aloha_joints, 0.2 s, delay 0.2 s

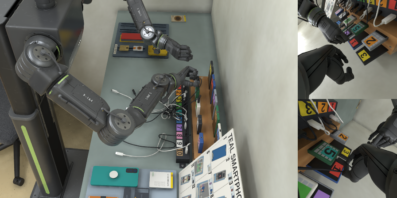R joints 55 20 -86 91 -23 -31 4, 590 84 149, 97 5 -25, -5 100 0, 0, tips 14 32 90, 16 44 91, 6 37 56, -8 33 51, -18 33 46. L joints 67 64 -104 118 -48 -40 36, 552 207 191, 96 23 -14, -23 97 0, 6, tips 14 -26 90, 15 -53 92, 5 -37 62, -9 -34 55, -18 -32 50. Torso joints 791. Base. Camera 492 -991 1109, -7 70 -71, 99 11 0
[1.171, 1.125, -1.814, 2.063, -0.839, -0.695, 0.631, 0.07, 0.014, -0.026, 0.090, 0.015, -0.053, 0.092, 0.005, -0.037, 0.062, -0.009, -0.034, 0.055, -0.018, -0.032, 0.050, 0.955, 0.348, -1.498, 1.587, -0.401, -0.538, 0.065, 0.00, 0.014, 0.032, 0.090, 0.016, 0.044, 0.091, 0.006, 0.037, 0.056, -0.008, 0.033, 0.051, -0.018, 0.033, 0.046, 0.791, 0.000, 0.000, 0.000]

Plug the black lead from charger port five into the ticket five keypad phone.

[1.172, 1.121, -1.814, 2.056, -0.836, -0.691, 0.633, 0.07, 0.014, -0.026, 0.090, 0.015, -0.053, 0.091, 0.005, -0.037, 0.062, -0.009, -0.034, 0.055, -0.018, -0.033, 0.049, 0.929, 0.344, -1.487, 1.557, -0.435, -0.511, 0.079, 0.00, 0.018, 0.054, 0.075, 0.021, 0.024, 0.075, 0.006, 0.038, 0.053, -0.008, 0.033, 0.048, -0.018, 0.034, 0.043, 0.791, 0.000, 0.000, 0.000]
